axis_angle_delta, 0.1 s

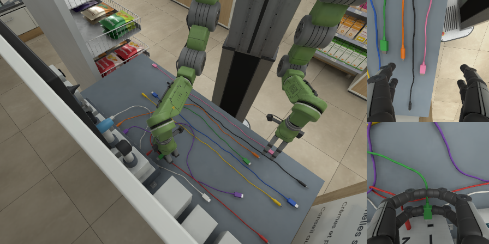R 565 -174 32, -1 0 -100, 45 89 0, 0, tips 19 -8 131, 18 4 130, -18 13 130, -18 -15 130. L 351 238 68, 0 0 -100, -96 26 0, 126, tips 18 74 147, 18 -74 147, -18 -74 147, -18 74 147. Base. Camera 835 13 821, -48 -20 -85, -39 92 1

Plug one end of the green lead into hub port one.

right position: 0.7 -0.4 -0.7; rotation: 0.10 -0.16 0.98 3.5; thumb: 0.0 1.9 -1.6; index: 0.0 -2.7 -2.3; middle: 0.0 -2.8 -2.0; ring: 0.0 2.9 -2.1
left position: 0.0 0.0 0.0
base: 0.0 0.0 0.0
